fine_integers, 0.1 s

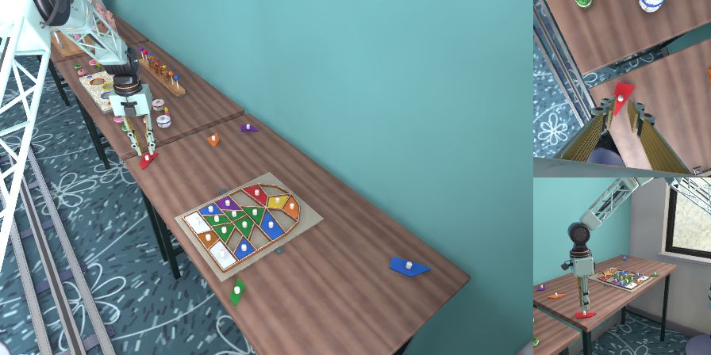R 559 777 64, 0 -2 -100, 86 -51 0, 30. Base. Camera 277 -363 863, 45 60 -66, 80 -60 0
55917,77727,6403,27192,15500,-186,2959,0,0,0

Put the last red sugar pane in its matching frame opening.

55800,78265,6166,27250,15684,50,2964,0,-4,-1
